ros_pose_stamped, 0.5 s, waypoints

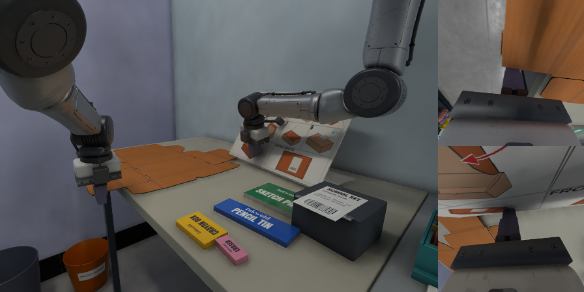R 384 -260 56, 10 -28 -95, -96 22 -16, 0. L 501 223 -1, 6 0 -100, -11 -99 -1, 0. Base. Camera -85 368 260, 70 -67 -23, -69 -72 1
right_pose: {position: {x: 0.3841, y: -0.2597, z: 0.0557}, orientation: {x: 0.607, y: -0.780, z: 0.143, w: 0.048}}
right_gripper: {position: 0.0000}
left_pose: {position: {x: 0.5006, y: 0.2225, z: -0.0011}, orientation: {x: -0.998, y: 0.054, z: -0.031, w: 0.002}}
left_gripper: {position: 0.0000}
base: {forward: 0.0000, left: 0.0000, turn_left: 0.000}

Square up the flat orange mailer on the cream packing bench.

right_pose: {position: {x: 0.3787, y: -0.2783, z: 0.0529}, orientation: {x: 0.603, y: -0.781, z: 0.149, w: 0.063}}
right_gripper: {position: 0.0010}
left_pose: {position: {x: 0.5239, y: 0.2170, z: -0.0002}, orientation: {x: -0.998, y: 0.053, z: -0.035, w: 0.000}}
